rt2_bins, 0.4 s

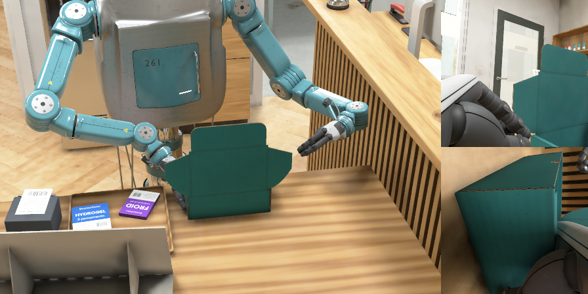R 481 -28 829, 66 -9 -74, 16 99 2, 7, tips 15 35 125, 21 58 126, 4 58 126. L 452 314 927, 3 -87 -49, -83 25 -50, 0, tips 15 -41 124, 21 -51 126, 4 -50 125. Base. Camera 1937 -327 1913, -83 22 -52, 27 96 -1

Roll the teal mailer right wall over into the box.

0 128 128 119 128 128 128 255 129 136 124 127 124 126 128 128 127 128 128 128 128 128 128 255 128 128 128 128 128 128 128 128 128 128 128 128
